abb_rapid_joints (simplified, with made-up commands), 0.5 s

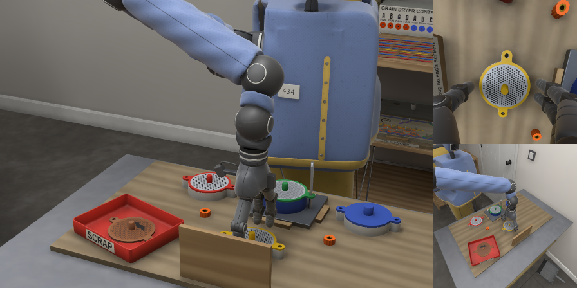R joints 126 21 -123 102 -65 28 1, 764 -73 58, 0 0 -100, -97 24 0, 122, tips 0 -73 176, 15 71 178, -15 72 178. Torso joints 448. Base. Camera 2094 103 874, -90 -17 -41, -18 98 -1
MoveAbsJ [125.6,21.4,-122.8,102.3,-65.4,27.9,1.2], v10, fine, tool0;
g_MoveTo 122.5;
Set_thumb [0.0,-73.3,176.4];
Set_index [15.2,71.5,177.7];
Set_middle [-15.2,71.8,177.8];
Set_torso [448.2];
Set_base [0.0,0.0,0.0];

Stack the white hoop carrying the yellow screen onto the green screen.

MoveAbsJ [124.8,21.3,-123.5,102.8,-64.2,26.7,1.9], v40, fine, tool0;
Set_thumb [0.0,-73.0,176.1];
Set_index [15.2,71.4,177.6];
Set_middle [-15.2,72.2,177.7];
